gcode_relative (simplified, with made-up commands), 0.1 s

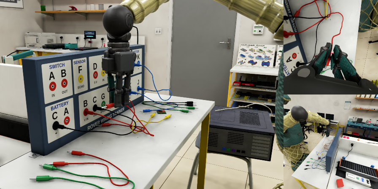R 623 226 1014, -1 1 -100, -93 37 1, 11. Camera 225 888 1233, 42 -87 -25, -90 -44 1

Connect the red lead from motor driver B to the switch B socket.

G91 G1 X6.7 Y4.4 Z8.8 A0.0 B0.1 C-8.2 S0.0
